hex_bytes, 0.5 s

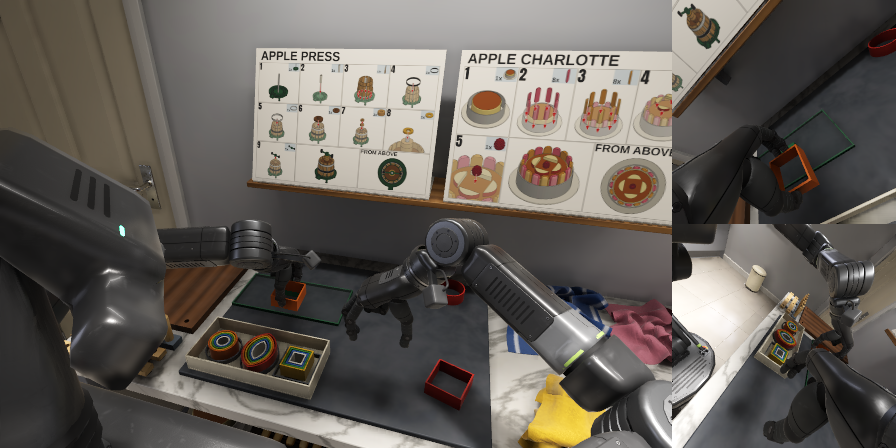R 63 498 512, 0 100 0, -95 0 30, 71, tips 15 4 124, 24 89 125, 7 90 125, -10 41 66, -21 39 59. L -114 537 692, -3 99 10, -26 9 -96, 54, tips 15 -12 125, 24 -81 125, 7 -81 125, -10 -42 56, -22 -42 51. Base. Camera 1505, -1 48 88, 100 2 0

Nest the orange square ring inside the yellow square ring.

8017FB80180080080042C800800800800800800800800800800800800800800800A6BC938087BD7C3887968800800800800800800800800800800800800800800800800800800
